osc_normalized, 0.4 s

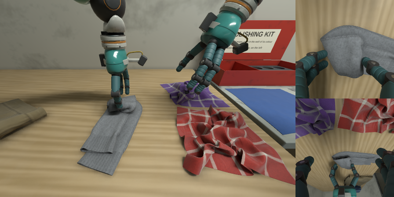R 484 -110 948, -1 48 -88, -100 0 1, 125, tips 0 -72 146, 12 71 146, -12 71 147. L 494 85 869, -1 1 -100, -100 -3 1, 67, tips 0 43 146, 12 -42 147, -12 -42 147. Base. Head 0 33. Camera 197 0 1055, 84 0 -54, 0 -100 0

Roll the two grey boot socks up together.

[0.000, 0.000, 0.000, 0.000, 0.000, 0.000, -0.98, 0.000, 0.000, 0.000, 0.000, 0.000, 0.000, 0.000, 0.000, 0.000, 0.046, 0.020, 0.010, -0.001, -0.065, 0.085, -0.08, 0.000, 0.000, 0.000, 0.000, 0.000, 0.000, 0.000, 0.000, 0.000, 0.000, 0.000, 0.000, 0.000, 0.000]
